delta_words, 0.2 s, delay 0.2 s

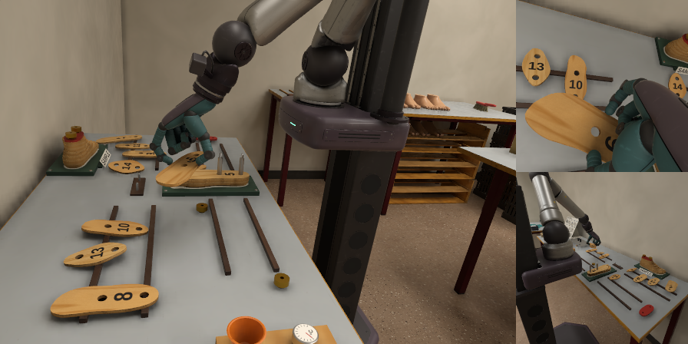R -116 239 629, 17 97 -17, -95 21 24, 32, tips 16 15 111, 16 77 109, 6 45 64, -10 43 56, -22 42 51. Base. Camera 378, 3 35 93, 100 -10 0

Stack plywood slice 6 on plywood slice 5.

R right 28 away 132 tipnear 4 cw 40 tipright 1 close 16t501514496i502488496m500500500r500500500l500500500 B500500500
